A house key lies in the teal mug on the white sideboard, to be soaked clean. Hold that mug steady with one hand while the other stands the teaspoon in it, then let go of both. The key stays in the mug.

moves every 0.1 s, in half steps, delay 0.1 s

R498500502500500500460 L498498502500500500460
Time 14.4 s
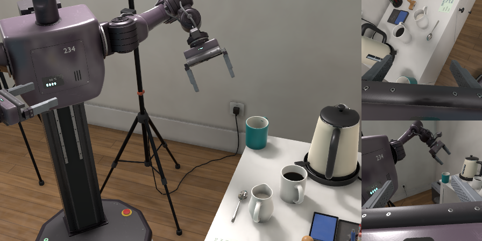C534 R402665528571507570570499428110e296696524 L519693581532573440407537494110e481672688

R518512498507502509460 L503496490498502502460e512486495
R550532493516506525460 L509492471498506504460e525470486
R575544487526510538500 L516494458497508506500e532468479
R585552482533514549460 L520504452495510509460e536480479
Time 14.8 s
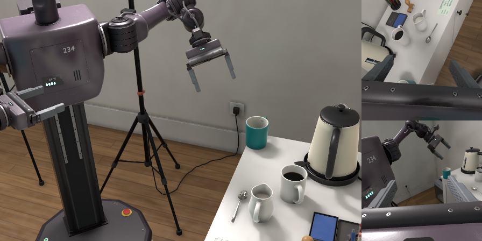C534 R412671527573511568565519427082e304698519 L521692575528573438406534497092e486667686

R587554482537520557460 L520514454493512511460e534496475
R585552482542524560473 L518520456493514513463
R581550483544528560500 L516526458493514513500
R579550483546530560500e562494476 L514534459493514511500
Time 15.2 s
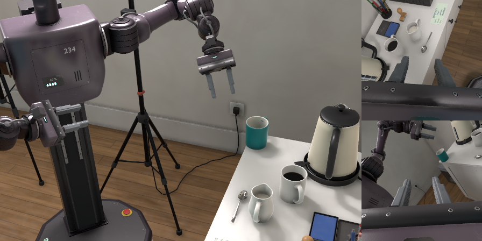C534 R432683522575524561534565432040e319699512 L526697565514572432403524506040e493666680

R575550481546532560500e556486477 L514540459491514511500
R572548479545536558500e560490480 L514546461491516513500
R573546481547540556500 L514550461493516511500
R571546481547542554500 L512554461493514511500
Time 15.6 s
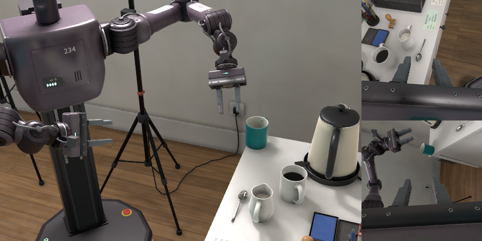C534 R449694518576538553484590459040e333697508 L530708555499569428403516516040e499666674

R571546481547542550500 L510558461493514513500
R571546483547544548500e566488494 L510562461493514513500
R571548485545548548500e564480494 L512568459493514511500
R573548483544550546500 L510574457493514511500
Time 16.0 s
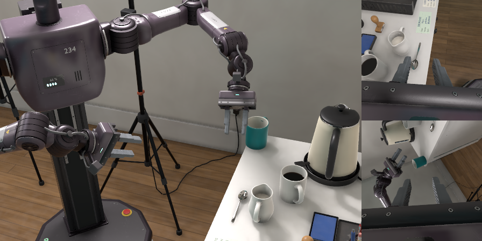C534 R466705514575550543443582504040e347695507 L533723546485564425404508526040e507666665

R575550485542550540500 L508580455493512511500
R573550489539548537500 L508584455493512511500
R570548492533542529500 L506584455493510509500
R568546496526534522500 L502584454495508507500
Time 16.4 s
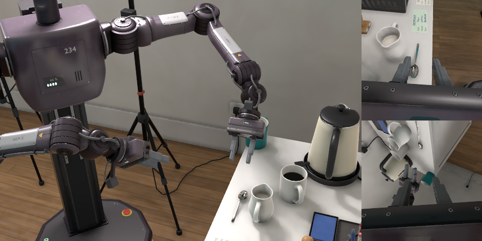C534 R483717511573560533432556548040e364694510 L536742535472559424407501535040e514669649

R560544499515522515500 L498582456
R552538501505510506500e559496527 L496574460
R534524503 L495550472500500500500
R512508505 L497518488
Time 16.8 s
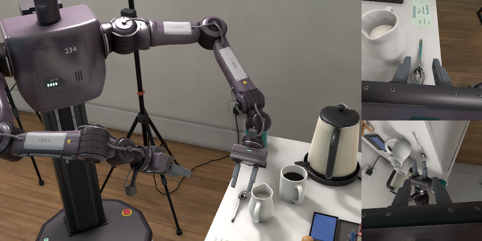C534 R495725511572562530434547559040e374693514 L536757527469558424407500538040e517675638

hold
R494496503
hold
hold
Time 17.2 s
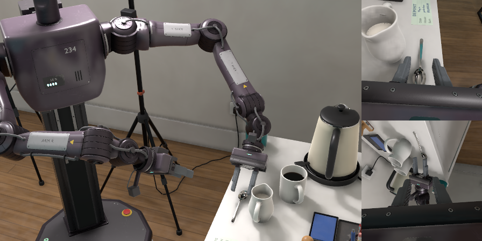C534 R495725511572562530434548559040e376694515 L536758526469557424407500538040e518676635

hold
R496496502 L496496500
R494496503
hold
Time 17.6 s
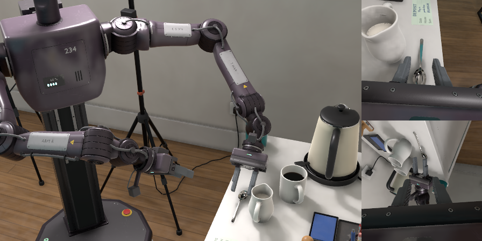C534 R495725511572562530434548558040e375694515 L536758526469557424407500538040e518676635

hold
hold
L495512490510498497488
L492526481517498492500
L490528479513500493500
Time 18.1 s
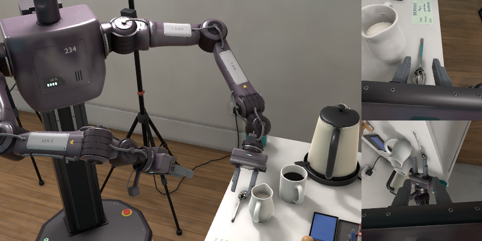C534 R495725512572562530434548558040e375694515 L535760525471561427407500537040e518676632

L491524487
L495514494500500500465
hold
hold
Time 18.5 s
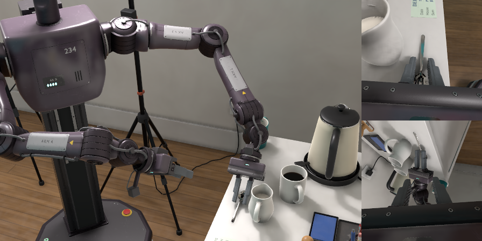C534 R495725511572562530434548559040e375694515 L534765522472565429407500537014e518678629

hold
hold
hold
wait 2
L494496503
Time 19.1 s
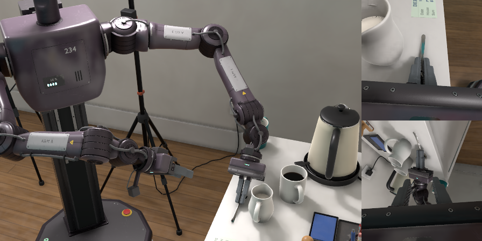C534 R495725511572562530434548559040e375694515 L534765522472565429407500537004e518678629

hold
hold
hold
L492474501500502498500
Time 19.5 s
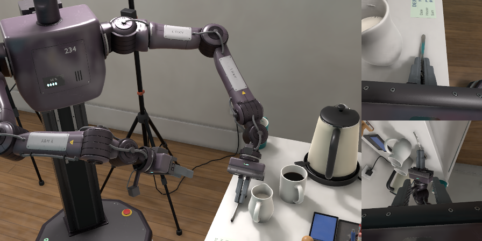C534 R495725511572562530434548559040e375694515 L534765522472565429407500537004e518678629

L484448501496506496500
L466426505485518485500
L446416507474530474500
L436416508467538469500
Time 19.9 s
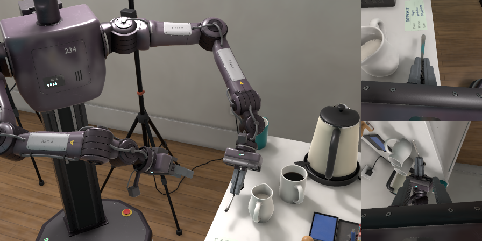C534 R495725511572562530434548558040e375694515 L527750523470560426413515548004e518673638

L430422508463540467500
L434428508467534471500
L444438507474526476500
L466462505485514487500
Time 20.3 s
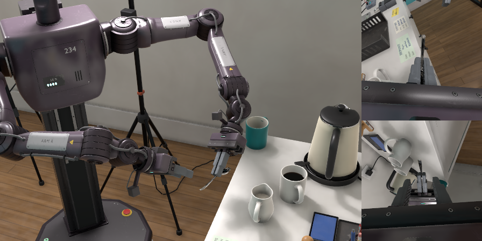C534 R495725511572562530434548559040e376694515 L514735524463549422435546560004e515670648

hold
L496498500
L498500500500500500500
R498500502500502500488
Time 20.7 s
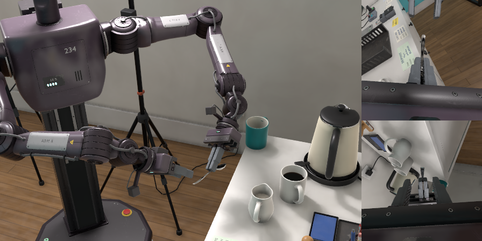C534 R495725511572562530434548559040e376694515 L513733524462548421436548560004e515670648

R513516507496506502500
R527534512493510507500
R531540513493510507500
R529536511494506505500
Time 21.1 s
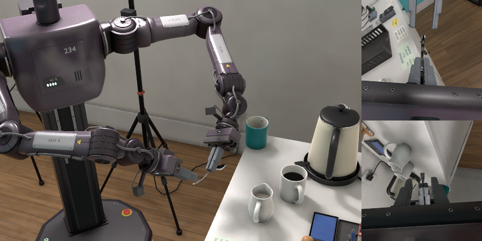C534 R501732513571566523436548560028e380694518 L513734524462548421436548560004e515670648

R523526510
R515516507498502500472
R504508504
hold
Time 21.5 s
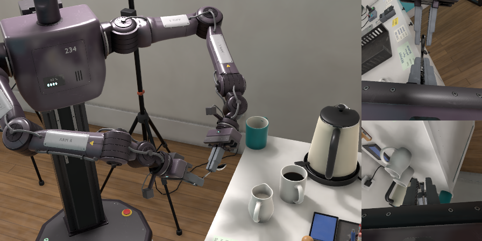C534 R505736514571567521436548561009e384694520 L513734524462548421436548560004e515670648

R498498502
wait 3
L496496500500500500540
hold
hold
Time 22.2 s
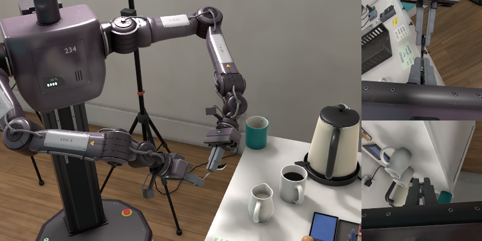C534 R505736514571567521437548561008e384694520 L513734524462549421436548560004e515670648

hold
hold
hold
hold
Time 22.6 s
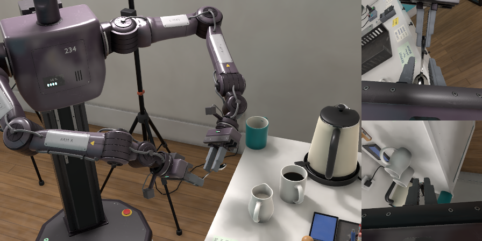C534 R505736515571567521436548561008e384694520 L512733524462548421436548560040e515670648

hold
L504490520
L519476551
R501494506496496496500 L529470578504496502500
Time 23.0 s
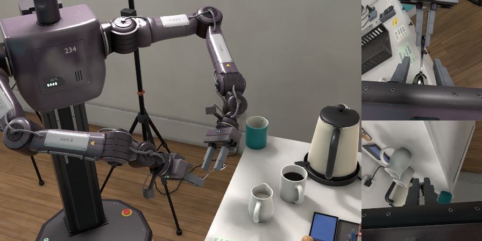C534 R505736514571567521436548561008e384694520 L514732527462549421436548560044e513668653

R509486511487490493500 L534474591511486505500e466494567
R515478515477484488500 L534484589521470510540
R520474516470478485500 L532494581532452515540
R519472514464474481500 L529502572536442519540
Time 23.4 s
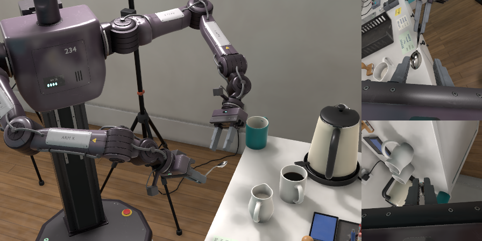C534 R508733517573565520435559548008e384693520 L522728547473556422424537553044e503666669

R519474514460472480500 L526506564534436519540e465498537
R521476514456472480500 L526508560530434517540e471502533
R522474516454472480500 L525506558525432514540e476500526
R520474516452472480500 L525508558521430512540e480498520
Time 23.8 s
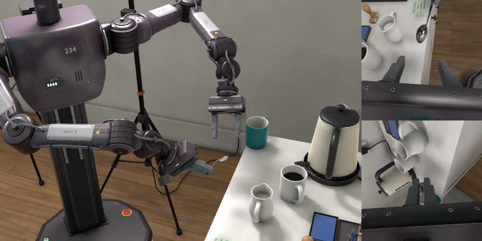C534 R514728520579560516438578511008e384690519 L528729561501572431402515515077e496666678

R519476514450470480500 L523510556515428511500e485498511
R519476514448472481500 L523510554511426509500e493500507
R520474516448474481500 L523508552509426505500e498500500
R519474514448474483500 L523510552504426502500
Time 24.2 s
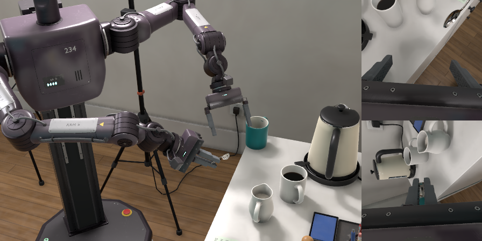C534 R519723523584553512453582467008e385686518 L534732573529580448408509462110e492666680

R519474514448474485500 L525510552500424500500
R521474514448476485500 L525510552496424496500
R521474514448480485500 L525510554491426491500e522502480
R520474516453482486500 L527512556489426487500e529506471
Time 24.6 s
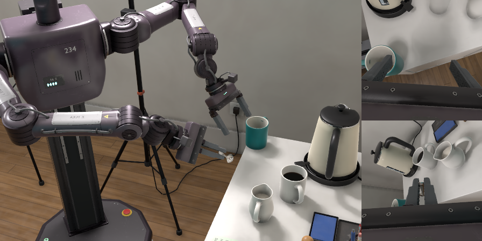C534 R524718526588547508472565429008e387680518 L540734585554579471444508418110e495665678

R520474518455482488500 L529512556484428483500e537504462
R520474516461486490500 L531514551484438483500e533500461
R517478514469490491500 L530518547489456485500e518504478
R511480511479492494500 L525512534493474489500
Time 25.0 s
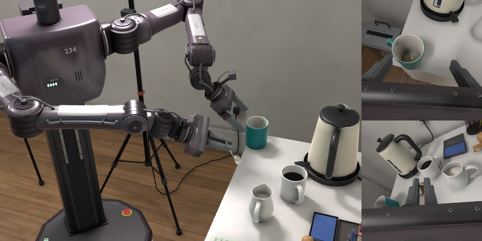C534 R529712529591541504486540409008e390675520 L547738596571570494491502400110e501665672

L510506519498488496500
hold
R496498500
hold
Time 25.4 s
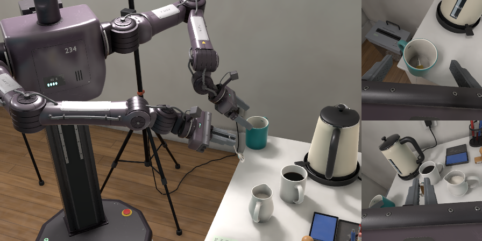C534 R530711530592540504489534407008e391674520 L550739600574568499499500400110e501665672

hold
hold
hold
hold
L514524503500492504492
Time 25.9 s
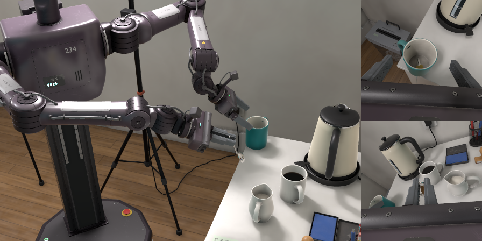C534 R531711530592540504489535407008e391675520 L550739600574568499499500400110e501665672

L533548505499486508500
L535556505501490506500
R498498502 L528552503
L520540504
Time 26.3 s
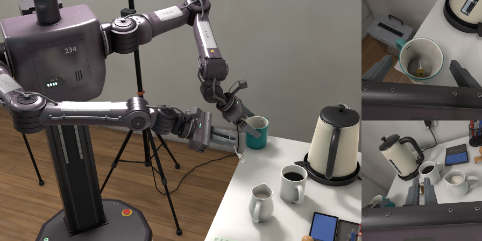C534 R531711530592540504489535407008e391675520 L557751600571571505506501400102e506666666

L512524503
L504512502
hold
hold
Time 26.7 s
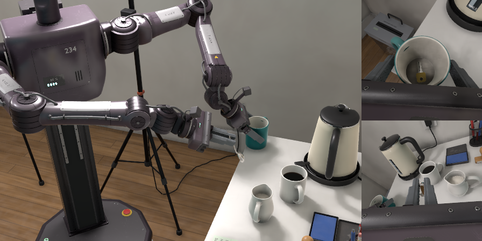C534 R530711530592540504489535407008e391674520 L559755600571571504506500400102e506666665

L498496500498500500460
L498496500498500500460
L496496502500500500460
hold
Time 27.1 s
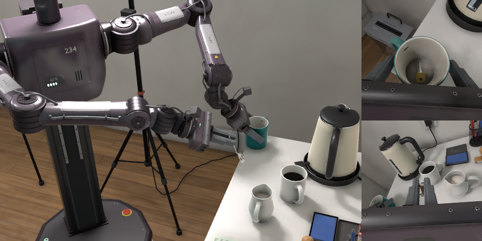C534 R531711531592540504489535407008e391674520 L559755600570571504506500400102e506666665

hold
L498498500500500500460
L498498500500500500460
L498498500500500498490
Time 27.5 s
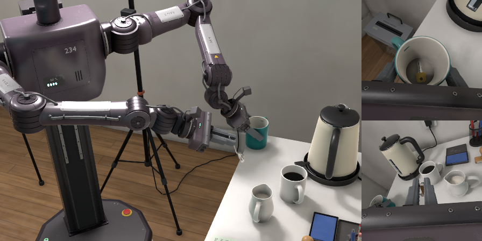C534 R531711531592540504489535407008e391674520 L559755600570571504506500400077e506666665

L498496500500500500490
L498486500500500500490
L498474500
L496476502
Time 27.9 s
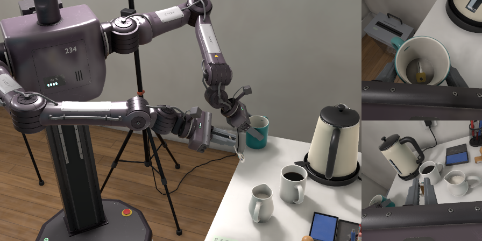C534 R531711530592540504489535407008e391675520 L560753600571571504506500400077e506665666

hold
L496494500
hold
hold
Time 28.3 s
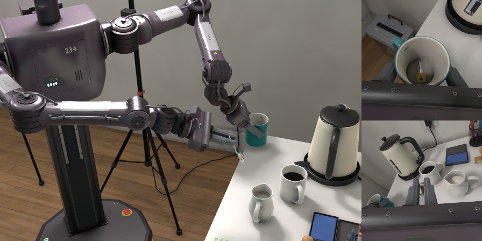C534 R531711530592540504489535407008e391674520 L559752601571571504506500400077e505665667

hold
hold
L490494477500510500500
L484494453500520500500
L480494438500532500500
